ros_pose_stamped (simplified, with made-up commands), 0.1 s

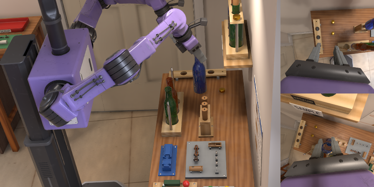R 560 79 301, 42 19 -89, 41 -91 0, 28. L 471 330 251, 40 -13 -91, -31 -95 0, 44. Base. Camera 552 -1442 1288, -13 79 -60, 99 6 -13
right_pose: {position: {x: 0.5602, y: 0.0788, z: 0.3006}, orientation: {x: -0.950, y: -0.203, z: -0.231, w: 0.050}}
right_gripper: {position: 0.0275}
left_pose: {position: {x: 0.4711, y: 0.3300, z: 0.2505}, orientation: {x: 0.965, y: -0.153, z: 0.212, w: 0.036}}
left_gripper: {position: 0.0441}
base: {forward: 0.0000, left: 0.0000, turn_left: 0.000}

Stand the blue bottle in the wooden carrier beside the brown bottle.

right_pose: {position: {x: 0.5218, y: 0.1284, z: 0.2834}, orientation: {x: -0.945, y: -0.228, z: -0.229, w: 0.056}}
right_gripper: {position: 0.0004}
left_pose: {position: {x: 0.4709, y: 0.3299, z: 0.2506}, orientation: {x: 0.964, y: -0.153, z: 0.212, w: 0.036}}
